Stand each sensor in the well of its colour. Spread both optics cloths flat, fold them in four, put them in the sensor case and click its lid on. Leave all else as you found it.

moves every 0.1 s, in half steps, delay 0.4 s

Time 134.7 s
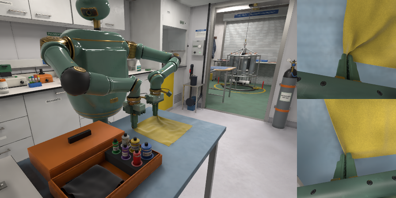C517 R481596441500600500579500439003e440526384 L509596481500600500439500421003e543519540

R497500501
hold
R491500507 L505500509
R475500518 L517502522
R469486524 L522490530
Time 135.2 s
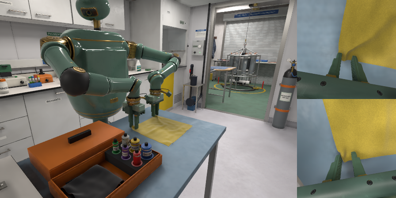C517 R481596441500600500580500439025e439526384 L509596482500600500439500421024e543519541

R477458521 L517464526
R484448507499500502505 L507450514500510500506
R487464488501500503500 L499456504500528500500
R490486483 L494470500501548498500
L492486499501562498500
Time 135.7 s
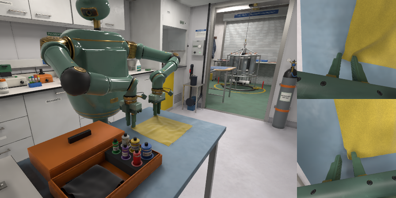C517 R477594445500600500580500439025e440526384 L512595486500600500439500421024e543518546

L492496499502568501500
L493500501502570501500
L492502499500572500500
L490502498500572500500
L490502498500572500500
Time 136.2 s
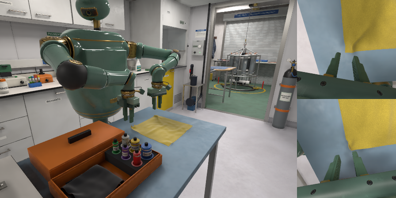C517 R474588443499600500580501439030e439520381 L512587487500600500414500449030e543513549

L492502499500572500500
L492504499498570499500
L492504499498568499500
L492504499500558500500
L494502500501544498500
